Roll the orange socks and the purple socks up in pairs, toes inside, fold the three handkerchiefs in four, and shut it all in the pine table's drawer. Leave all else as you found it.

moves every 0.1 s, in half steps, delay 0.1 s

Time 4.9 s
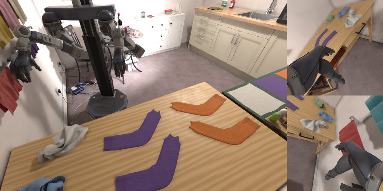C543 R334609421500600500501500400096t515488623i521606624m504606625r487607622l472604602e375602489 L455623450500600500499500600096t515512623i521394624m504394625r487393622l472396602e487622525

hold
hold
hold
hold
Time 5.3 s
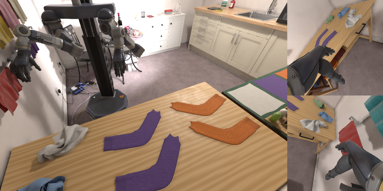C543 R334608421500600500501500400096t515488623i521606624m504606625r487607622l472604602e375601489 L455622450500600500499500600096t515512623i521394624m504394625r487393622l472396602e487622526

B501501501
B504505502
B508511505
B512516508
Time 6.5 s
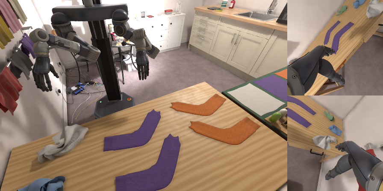C543 R378608397500600500511500401096t515488623i521606624m504606625r487607622l472604602e410601470 L496622437500600500489500599096t515512623i521394624m504394625r487393622l472396602e518621517

B539553525
B540555526
B541557527
B542558527
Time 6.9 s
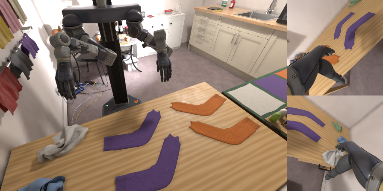C543 R416608381500600500519500402096t515488623i521606624m504606625r487607622l472604602e440601457 L530622430500600500481500598096t515512623i521394624m504394625r487393622l472396602e544621511

B542558528
B542558528
B541557527
B541556526
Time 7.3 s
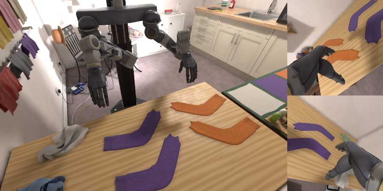C543 R457608367500600500527500404096t515488623i521606624m504606625r487607622l472604602e475601445 L567622426500600500473500596096t515512623i521394624m504394625r487393622l472396602e574621508

B539554525
B537551524
B535548523
B534546522
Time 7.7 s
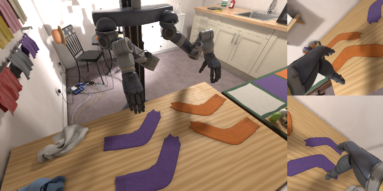C543 R495608358500600500535500406096t515488623i521606624m504606625r487607622l472604602e508601437 L600622425499600500465500594096t515512623i521394624m504394625r487393622l472396602e602621507

B531542520
B528538518
B524533516
B521528514
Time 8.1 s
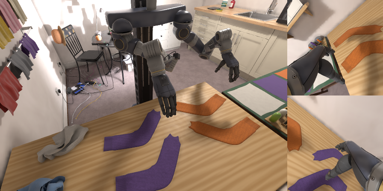C543 R526608352499600500540500408096t515488623i521606624m504606625r487607622l472604602e534601432 L626622426499600500460500592096t515512623i521394624m504394625r487393622l472396602e624621508

B517523511
B514518508
B510513506
B505507504
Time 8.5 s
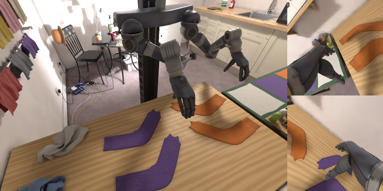C543 R542608350500600500543500410096t515488623i521606624m504606625r487607622l472604602e550601430 L640622427499600500457500590096t515512623i521394624m504394625r487393622l472396602e636621509

hold
hold
hold
hold
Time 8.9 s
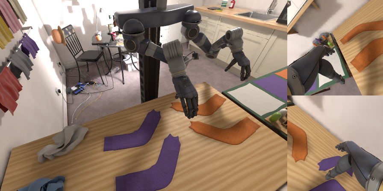C543 R543608350500600500543500410096t515488623i521606624m504606625r487607622l472604602e552601429 L641622427500600500457500590096t515512623i521394624m504394625r487393622l472396602e638621509

hold
hold
hold
hold
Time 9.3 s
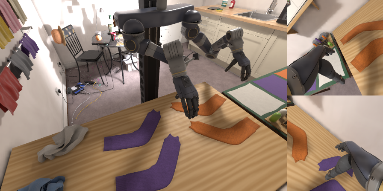C543 R543608350500600500543500410096t515488623i521606624m504606625r487607622l472604602e552601430 L641622427500600500457500590096t515512623i521394624m504394625r487393622l472396602e638621510

hold
hold
E495502
E474509
E442520
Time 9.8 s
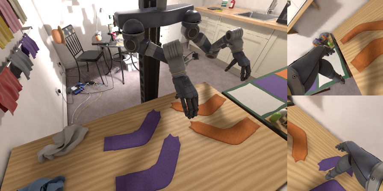C543 R543608350500600500543500410096t515488623i521606624m504606625r487607622l472604602e552601430 L641622427500600500457500590096t515512623i521394624m504394625r487393622l472396602e638621510

E410531
E390538
E389538
E407532
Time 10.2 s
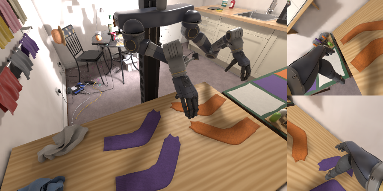C543 R543608350500600500543500410096t515488623i521606624m504606625r487607622l472604602e552601430 L641622427500600500457500590096t515512623i521394624m504394625r487393622l472396602e638621510

E440520
hold
hold
hold
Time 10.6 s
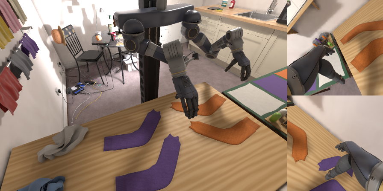C543 R543608350500600500543500410096t515488623i521606624m504606625r487607622l472604602e552601430 L641622427500600500457500590096t515512623i521394624m504394625r487393622l472396602e638621510

hold
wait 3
R498496499
R497490496496502498500
R498480490493504496500e496504491
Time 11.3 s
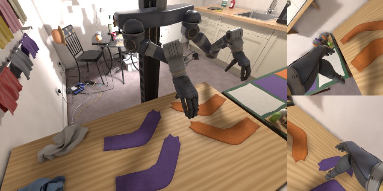C543 R543608350500600500543500410096t515488623i521606624m504606625r487607622l472604602e552600429 L641622427500600500457500590096t515512623i521394624m504394625r487393622l472396602e638621510

R500470487489504495500e491508482
R502460483488504492500e489508477
R504450479485506490500e487506473
R507442477481506488500e485508472
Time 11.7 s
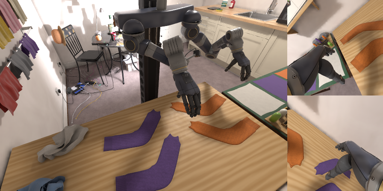C543 R544601347503600493541492409096t515488623i521606624m504606625r487607622l472604602e551602426 L641622427500600500457500590096t515512623i521394624m504394625r487393622l472396602e638621509

R511434479479506488500e482510469
R512428481479506488500e478510462
R514426485477504488500e473514460
R521426488477502488500e469514458
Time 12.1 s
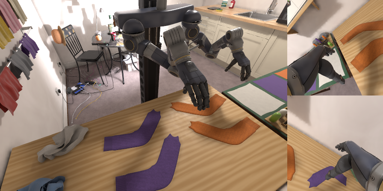C543 R547587341511597478535475410096t515488623i521606624m504606625r487607622l472604602e547603419 L641622427500600500457500590096t515512623i521394624m504394625r487393622l472396602e638621510

R527428495478500487500e466512456
R532434503479496488500e462512454
R538444508480494490500e458512454
R545456513484494492500e455512455
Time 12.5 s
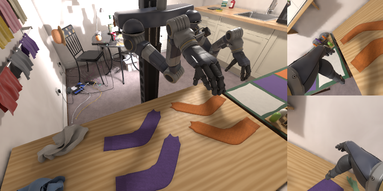C543 R554571339519590462532457415096t515488623i521606624m504606625r487607622l472604602e539606410 L641622427500600500457500590096t515512623i521394624m504394625r487393622l472396602e638621510

R549470518487492494500e451512455
R549488522491490496500e447512458
R550508525496488500500e445514462
R551526528501488503500e444510463
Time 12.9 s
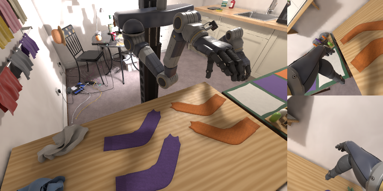C543 R565565342524585454535448422096t515488623i521606624m504606625r487607622l472604602e529608400 L641622427500600500457500590096t515512623i521394624m504394625r487393622l472396602e638621510

R547542526505490503500e442508464
R541558525511490505500e442506469
R532572525513492509500e443506472
R523582525515494510500e443504476
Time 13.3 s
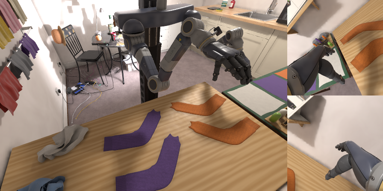C543 R576574348525588459543452423096t515488623i521606624m504606625r487607622l472604602e516610393 L641622427500600500457500590096t515512623i521394624m504394625r487393622l472396602e638621510

R513590522520498510500e444504479
R504594520521500511500e446502482
R496598518521502512500e449504486
R488596519521504512500e453500488
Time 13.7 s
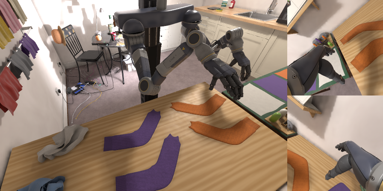C543 R580594353518594472547467418096t515488623i521606624m504606625r487607622l472604602e504611388 L641622427500600500457500590096t515512623i521394624m504394625r487393622l472396602e638621510

R484590519521506512500e458498490
R479584516521506511500e462498492
R477576515520506510500e467500495
R475566514517508511500e473500496
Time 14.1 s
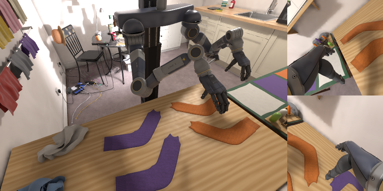C543 R577615357508599487546485413096t515488623i521606624m504606625r487607622l472604602e494611386 L641622427500600500457500590096t515512623i521394624m504394625r487393622l472396602e638621510

R478554513513508509500e478498496
R481544511511506505500e481498497
R485530508509504504500e485498499
R488518505e494498499
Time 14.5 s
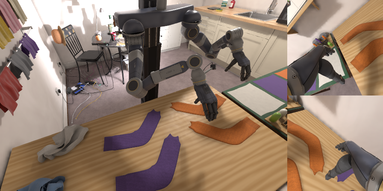C543 R572628360502600497542497409096t515488623i521606624m504606625r487607622l472604602e489611386 L641622427500600500457500590096t515512623i521394624m504394625r487393622l472396602e638621510

R492508503
R496500503502500501500
hold
hold
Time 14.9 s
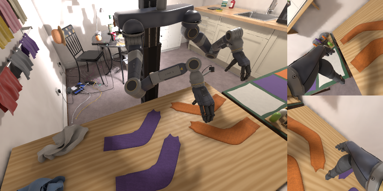C543 R571631361500600500541500409096t515488623i521606624m504606625r487607622l472604602e487611385 L641622427500600500457500590096t515512623i521394624m504394625r487393622l472396602e638621510

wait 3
R496498500
hold
R496498503
hold
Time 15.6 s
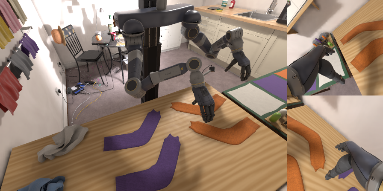C543 R571630361500600500541500409096t515488623i521606624m504606625r487607622l472604602e487611385 L641622427500600500457500590096t515512623i521394624m504394625r487393622l472396602e638621510

hold
R501508503t500503501i500497501m500496500r500496500l500498501 L503508468t500497501i500503501m500504500r500504500l500502501
R503516504t500507502i500496501m500498500r500494500l500496502 L507516432t500493502i500504501m500502500r500506500l500504502
R505522503t500503501i500497501m500497500r500497500l500498501 L507522419500502500500t500497501i500502501m500503500r500503500l500502501
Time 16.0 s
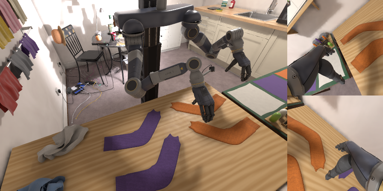C543 R571631362500600500541500409096t515488623i521605624m504606625r487606622l472604603e487611386 L642623425500600500456500590096t515512623i521395624m504395625r488394622l472396603e639621508

R504522502t500505500i500494500m500495500r500495500l500496502 L507522423t500495500i500506500m500505500r500505500l500504502
R503520504t500504500r500495500l500495503 L506520429t500496500r500505500l500505503e510488453
R502518505498500499500t500504500i500496500m500492500 L507520432t500496500i500505500m500508500e509486455
R504518506t500504500i500496500m500495500r500495500l501495502 L506522434499502497500t500496500i500505500m500505500r500505500l501505502
